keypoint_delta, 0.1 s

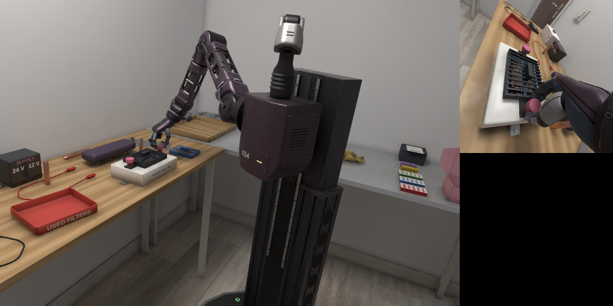R -235 453 1257, 0 100 0, -86 0 -51, 26, tips 13 23 105, 20 61 106, 6 63 105, -8 34 55, -18 33 50. Base. Camera 543, 4 34 94, 99 -11 0

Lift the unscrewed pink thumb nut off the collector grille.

R499499500481501496517501503t501506498i499493499m500496499r500500498l501500498 B500500500
